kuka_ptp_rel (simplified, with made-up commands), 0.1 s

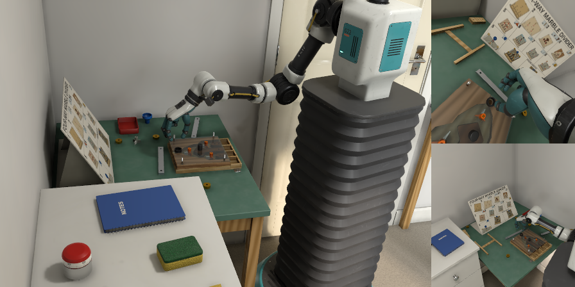R joints 9 17 93 12 -64 9, 503 -344 102, 2 1 -100, 99 -12 2, 32, tips 15 23 124, 24 70 126, 7 71 125, -10 41 66, -22 39 60. Torso joints 453. Base. Camera 1177 1113 978, -44 -76 -49, -88 47 6

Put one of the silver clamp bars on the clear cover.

PTP_REL {A1 3.08, A2 -1.37, A3 -6.28, A4 -3.40, A5 2.41, A6 3.41}
GRIP(32.7)
